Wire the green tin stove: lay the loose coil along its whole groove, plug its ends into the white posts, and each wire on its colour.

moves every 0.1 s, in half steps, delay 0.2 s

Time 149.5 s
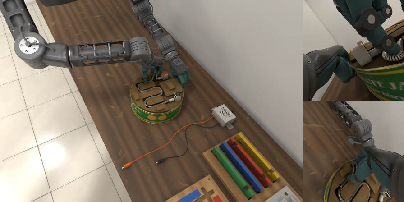C553 R503685423493599492567511573028t515518625i515578625m507543574r490540566e403631397 L540698417526582450463557574000t517459606i519449607m507455564r490457557e489675545

R496490491527508473500i501498500 Lt503486491i503513491
R496494495519504481500i500494500 Lt503484490i503514490
R499498498508502491500i500494500e484506499 Lt503484489i503515489
Lt503486491i503513491m500500499
Ri500498500 Lt502491494i502509494m500499497r500499498
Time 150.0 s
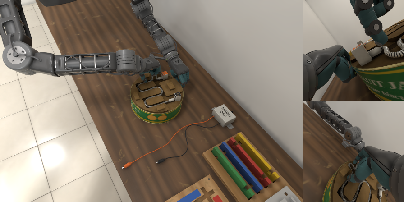C553 R502684422514598512573482566027t515518625i515578626m507543574r490540566e391639396 L539698417526583450463556574000t517459606i519449607m507455562r490457555e490675545

Lt501496497i501504497
Lt501500499i501500500m500500499
Lm499501503r500501502
R499496498 Lt500500499i500500499m499502505r500502504
R499492498 Lm500501506r500502505
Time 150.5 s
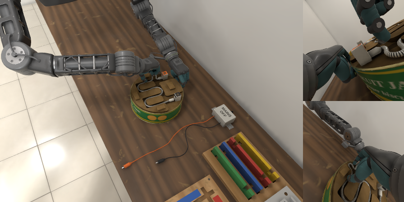C553 R503684422514598512573481566026t515519625i515576626m507543574r490540566e391639396 L540698417526583450463556574000t517460606i520449608m507454560r490456554e489674545

R499482498500504500500 Lt500499499i500501499m500501504r500501504
R500472500500510500500 Lm500500503
R502462496498522504500
R503462490498532507500 Lm500500501r500500501
R507468482499546508500
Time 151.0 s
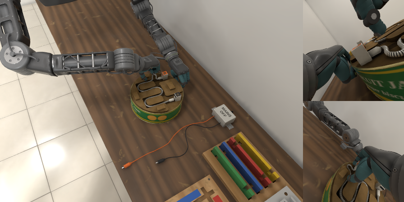C553 R503680422515598511575481564026t515518625i515576626m507543574r490540566e390638395 L540698417526583450463556574000t517460605i520448607m506456567r490458559e489674545

R509476476498556511500
R512480469498562511500
R514484465497564512500
R514488465497566512500 Lt501498500
R515486467497564512500 Li500502500
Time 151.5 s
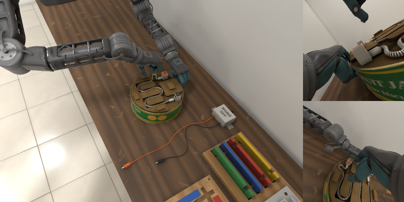C553 R504673417510599504595489529026t515518625i515576626m507543574r490540566e388632392 L540698417526583450463556574000t517460605i520448607m506456568r490458560e489674545

R513488468497558510500 Li500502499
R511490474499548508500 Li500502499
R505496484499530506500
R502498493500514503500e513492501
R500500497498504501500
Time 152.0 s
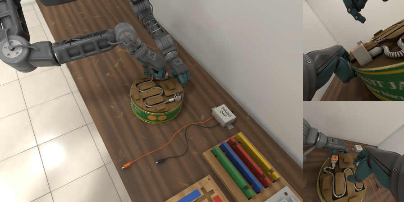C553 R507670408502600499597498477026t515518625i515576626m507543574r490540566e394631393 L540698417526582450463557574000t517460606i520449607m506456568r490458560e489674545

hold
R500498500500500500500 Lt501494496i501506496
Lt502490494i502509494m500500499r500500499
Lt502488493i502511493m500500497r500499497
Rt500497500i500504500
Rt500488501i500514501 Lm500500497r500499497
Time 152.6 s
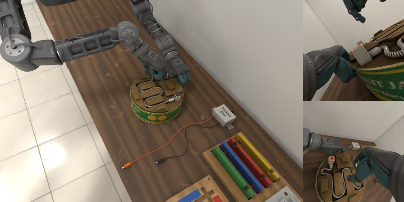C553 R508669407500600499596499471026t515518625i515576626m507543574r490540566e396629393 L540698417526583450463556574000t517460606i519449607m506456567r490458560e489675545

Rt500478500i500520500 Lm500499498
Rt501477499i501524498
Rt501481497 Lm500499499
Ri500509498 Lt502489493
Li502509494
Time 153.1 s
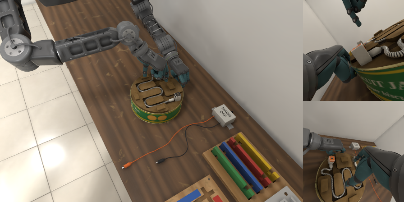C553 R508669407500600499596499471056t515499625i515597626m507543574r490540566e396629393 L540698417526583450463556574000t517459606i520449607m506455563r490457556e489675545

Ri500501500 Lt502490493
hold
Lt501491494i502508495m500500499r500499499
Lt501494496i501506496
Lt501493496
Lt502491495i502508495
Lt502489494i502509494m500500501
Lt502488493i502511493r500501500
Li502511494
Lt501492496i501507496
Li501508496
